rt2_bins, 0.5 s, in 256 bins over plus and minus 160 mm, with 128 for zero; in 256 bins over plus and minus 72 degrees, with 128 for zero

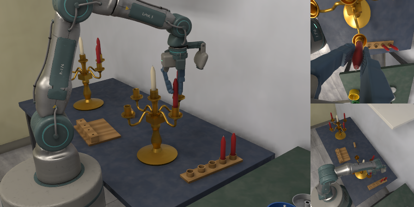R 500 -112 342, 1 4 -100, 87 -50 -1, 19. Base. Camera -385 -1073 841, 58 72 -39, 77 -64 -5

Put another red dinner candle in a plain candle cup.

0 128 128 118 128 128 128 255 128 128 128
